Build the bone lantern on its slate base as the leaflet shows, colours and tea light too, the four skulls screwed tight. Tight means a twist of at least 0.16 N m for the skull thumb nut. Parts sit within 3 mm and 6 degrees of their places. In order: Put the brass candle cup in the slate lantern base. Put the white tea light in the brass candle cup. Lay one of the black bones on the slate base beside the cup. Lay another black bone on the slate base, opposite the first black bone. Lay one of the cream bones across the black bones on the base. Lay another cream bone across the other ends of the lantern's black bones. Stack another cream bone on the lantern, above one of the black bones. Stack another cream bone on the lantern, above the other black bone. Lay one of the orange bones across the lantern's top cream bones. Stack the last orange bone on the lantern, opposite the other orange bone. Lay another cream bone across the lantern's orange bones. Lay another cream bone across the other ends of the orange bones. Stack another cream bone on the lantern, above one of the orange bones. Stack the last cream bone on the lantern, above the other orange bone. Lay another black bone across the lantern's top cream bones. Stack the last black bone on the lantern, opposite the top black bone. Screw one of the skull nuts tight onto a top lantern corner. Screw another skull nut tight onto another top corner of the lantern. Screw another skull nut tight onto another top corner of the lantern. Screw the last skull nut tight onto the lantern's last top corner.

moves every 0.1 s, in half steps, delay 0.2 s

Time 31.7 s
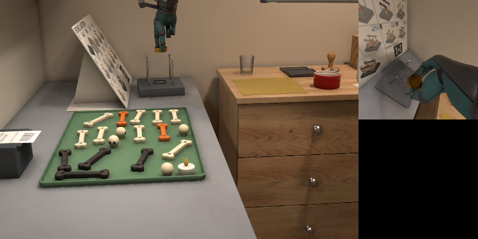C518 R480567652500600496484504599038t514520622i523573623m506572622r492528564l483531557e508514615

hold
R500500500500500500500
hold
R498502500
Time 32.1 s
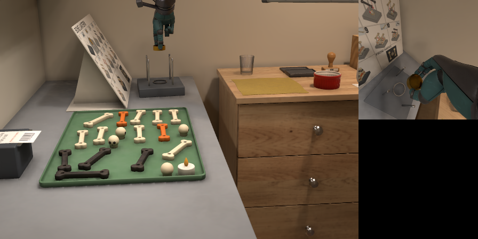C518 R479567658500600496486504599038t514520622i523573623m506572622r492528564l483531557e507514618

R498518500500498502500
R500538498500498504500
R500560498
R498574500500500502500
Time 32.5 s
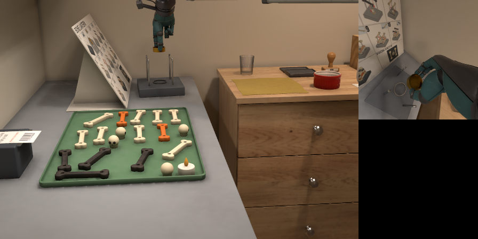C518 R479572657498600496485504599038t514520622i523573623m506572622r492528564l483531557e508518618

R498576500
R500570500
R500554500
R500540500
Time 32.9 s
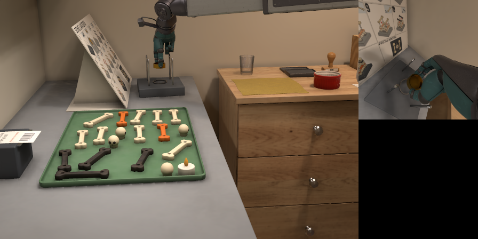C518 R479588657498600496485504599038t514520622i523573623m506572622r492528564l483531557e508531618

R500518502
hold
R500500500
R500500500
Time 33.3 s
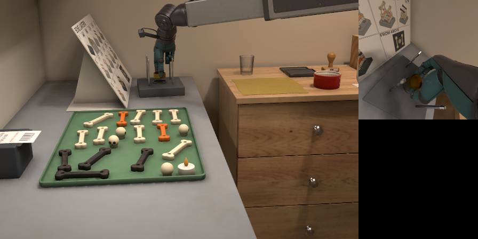C518 R479591657498600496485504599038t514520622i523573623m506572622r492528564l483531557e508535618

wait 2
R500510500500500490500
R500520500502500484500
R498520502502500488500
R498514500
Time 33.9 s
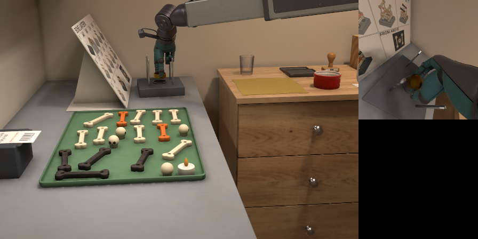C518 R479593657502600496485504599038t514520622i523573623m506572622r492528564l483531557e505537618

R498506500500500498500
R496502500
R494500500
hold
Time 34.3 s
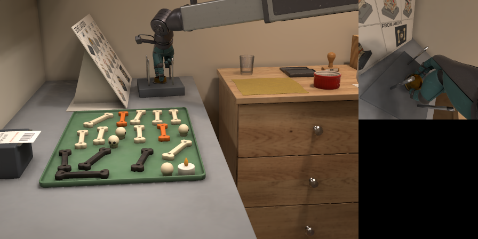C518 R479596657506600497486504599038t514520622i523573623m506572622r492528564l483531557e504539618

R498502500500500506500
R502502500498500510500
R504504502498500512500
R504504502498500510500
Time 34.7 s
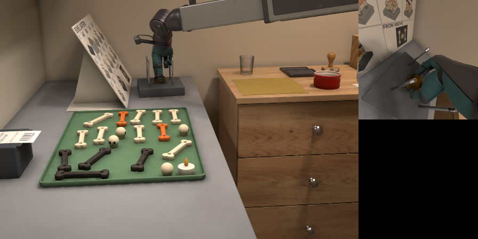C518 R478596657503600497486504599038t514520622i523573623m506572622r492528564l483531557e505539618

R502504500498500506500
hold
hold
R500504500500500500500t501505499i500497500m500498500
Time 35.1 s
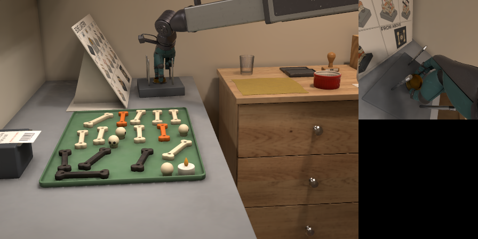C518 R479596657497600495485504599038t514520622i523573623m506572622r492528564l483531557e508540618

Rt500501500i500500499m500500501r500500501
Rt500499500i500501500m500501500r500500499
Rm500501500r500500499
Rt500499500i500501501m500502500r500500499
R500502502t500499500i500501500m500502500
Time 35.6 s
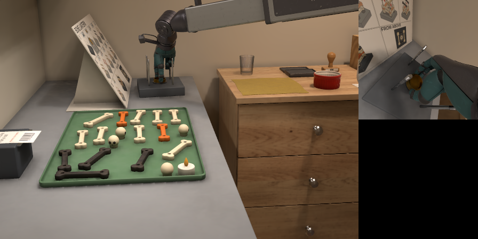C518 R479596657497600496485504599040t514518622i524574623m506573622r492528564l483531557e508540618

Rt500496500i500505500m500506500
Rm500507501
Ri500503500m500505500
Rt500499500i500501500m500502500r500500503l500500505
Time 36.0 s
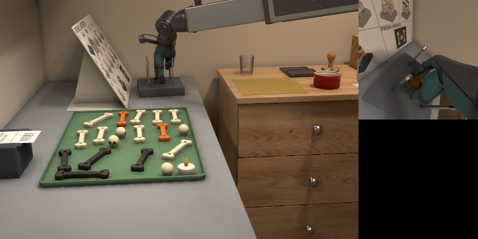C518 R479597657497600496485504599046t514516622i524577623m506577622r492528564l483531557e508540618

Rt501500500i500501500m500501500r499502509
Rl500501510
Rr499501505l500501505
Ri500501500r500501503l500501504
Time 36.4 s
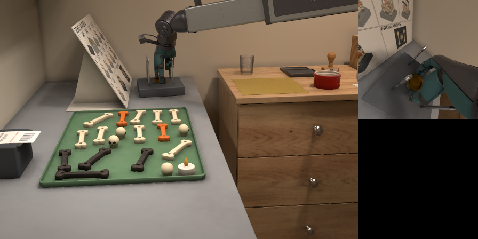C518 R479597657497600495485504599050t515514622i524580623m506580622r492530571l483531562e508540618

Rr500501503l500501502
R500486500r500501503l500501503
R500460500r500501503
R500430500l500500504
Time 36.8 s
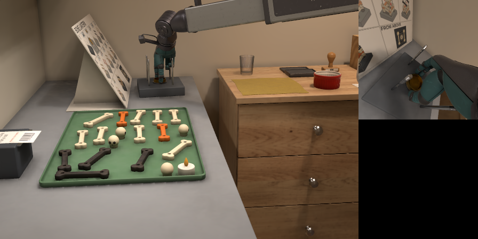C518 R479597657497600495485504599050t515515622i524580623m506580623r492531575l482532566e508539618

R500404500
R502400494l500500503
R502414486
R505438466i500499500
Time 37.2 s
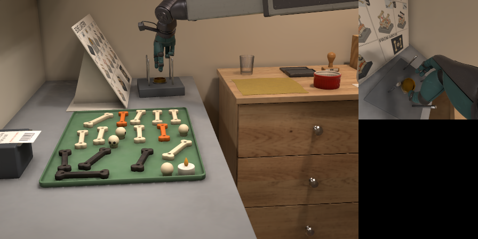C518 R479580657497600495485504599051t515514622i524580623m506580623r492532578l482532570e508524618

R507466436t500505500i500497500m500498500r500499499l500500499
R510486406500498500500t500501500i500498500m500499500r499500500l500501500
R516500386t500501500
R518508374t500505499i500497500m500498500r500500498l501500499
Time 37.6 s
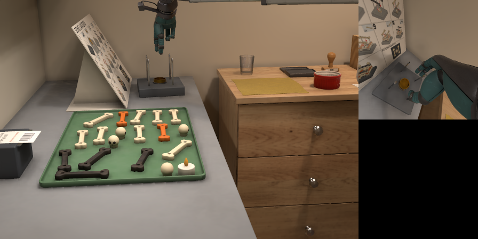C518 R480569647497600496485504599048t515516622i524579623m506580623r492531578l482532570e511516606

R516514368498500498500t500498500i500500501m500501500r501500500l501500501
R516516368t500503500i500498500m500498500r500499499l501500500
R516518370t500498501i500502500m500500501r500500501l500500502
R518520372498498498500
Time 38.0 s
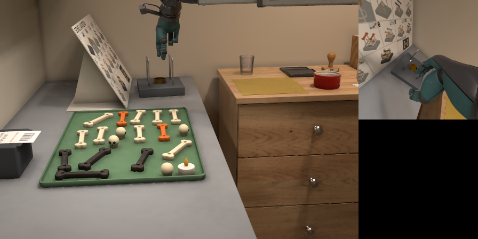C518 R484570620497600496485503599045t515518622i524577624m506579623r492532578l482532570e516518581

R518520368m500501500
R516520370t500499500
R516518370
R516520370496500498500
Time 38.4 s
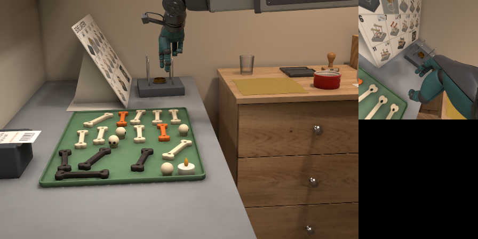C518 R488575589498600496484503599046t515517622i524579623m506579623r491532579l482532571e521521558

R516520370
R516520370498498498500
R516518370498498498500
R516520368
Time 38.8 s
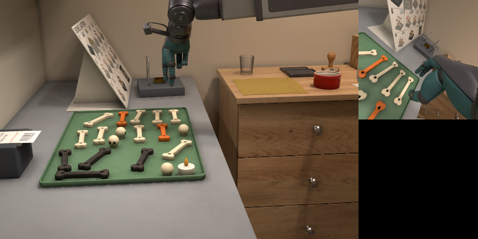C518 R491578565498600496484504599047t515517622i524579623m506579623r491532579l482532571e526524535

R516520370
R516518372
R516518370496498498500
R516518368
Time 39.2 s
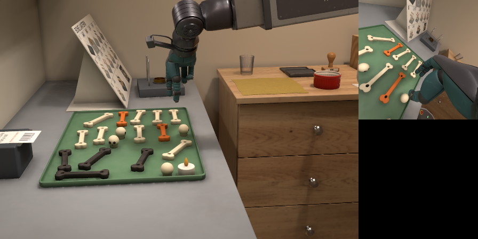C518 R495582537499600496483503599047t515517622i524579623m506579623r491532579l482532571e529526512

R516520368
R516520372498500496500
R516518370
R514518374
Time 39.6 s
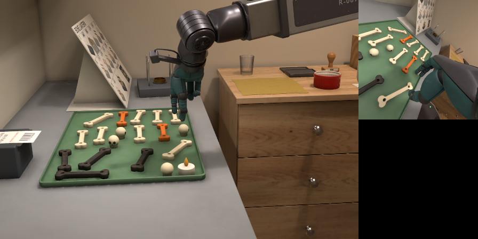C518 R499585509499600496483504598047t515517622i524579623m506579623r491532579l482532571e531530490

R512520384496498498500
R510524406
R507530436
R503526466
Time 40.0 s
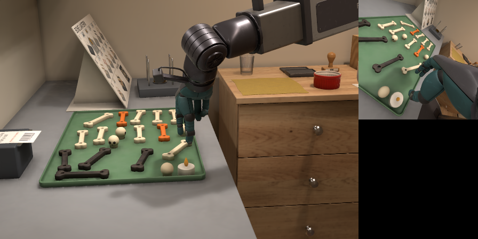C518 R502589483500600496482504598047t515516622i524579623m506579623r491532579l482532571e532533469

R500514488
hold
R498500502
hold
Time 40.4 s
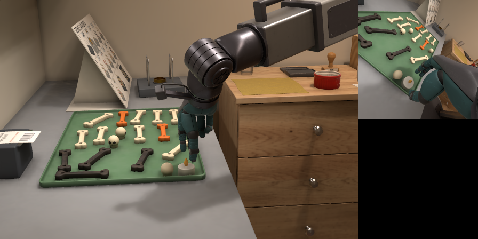C518 R503593476500600495482505598047t515516622i524579623m506579623r491532579l482532571e532536466

R494504502
R488514502
R486524502
R492526502
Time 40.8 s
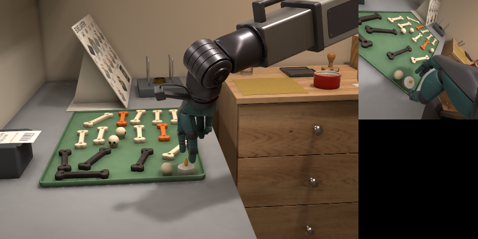C518 R502595476501600495482505598047t515516622i524579623m506579623r491532579l482532571e531537466

R498526502
R500524502
R498518502
R498510502
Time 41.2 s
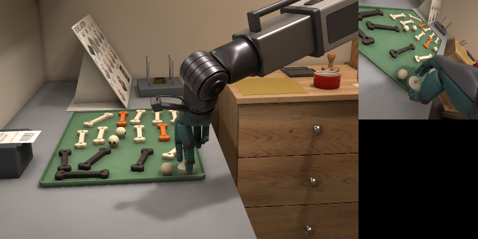C518 R501601476501600495482505598047t515516622i524579623m506579623r491532579l482532571e530542465

hold
hold
Rt500504500i500498500m500497500
Rt500505500i500496500m500495500
hold
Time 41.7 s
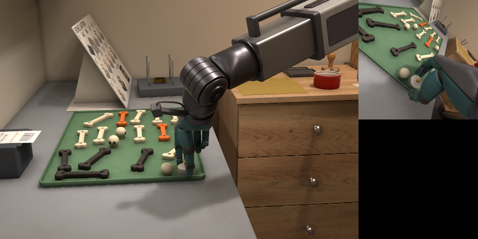C518 R501602476501600495482505598046t515517622i524579623m506579623r491532579l482532571e530543465

Rt500504500i500494500m500495500
Rt500504500i500493500m500495500
Ri500493500
Rt500504500i500493500m500495500
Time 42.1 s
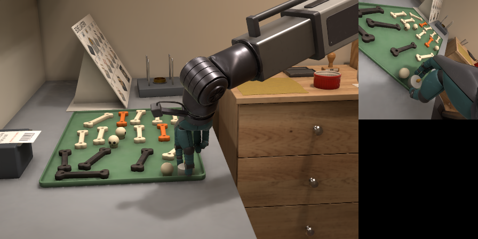C518 R501602476501600495482505598033t515523622i524571623m506571623r491532579l482532571e530543465

Rt500500499i500498500m500495500
Rt500502499i500496499m501500500
Rt501507498i499494499m500499499r500499498l501500499
Rt501513497i499493499m500497499r500499496l501499497
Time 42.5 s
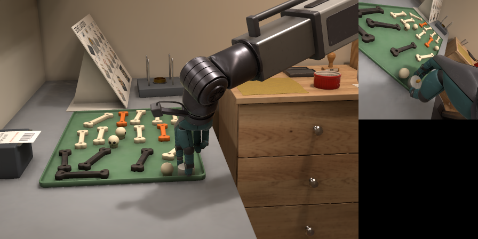C518 R501602476501600495482505598032t515521622i524568623m506569623r491532579l482532571e530543465

Rt501514497i499493499m500496498l502499496
Rr500499496l502499496
Ri499492498m500495498r500499496l502500496
Rr500499496l501499496
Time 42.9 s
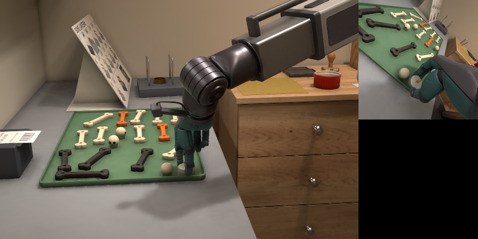C518 R501602476501600495482505598030t515524622i524568623m507569622r492530575l483531566e530543465

Rr500499496l501499496
Rt502512497r500499496l501499496
R500484504r500499496
R500460504r500499496l501500498
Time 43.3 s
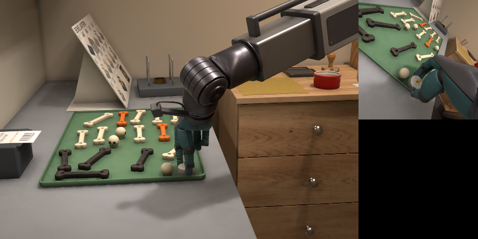C518 R501602476501600495482505598030t515523622i524568623m506569622r492529571l484530562e530543465

R498442510r500499496l500501498
R496434522
R493442548t502512497r500500496l500501499
R489462578
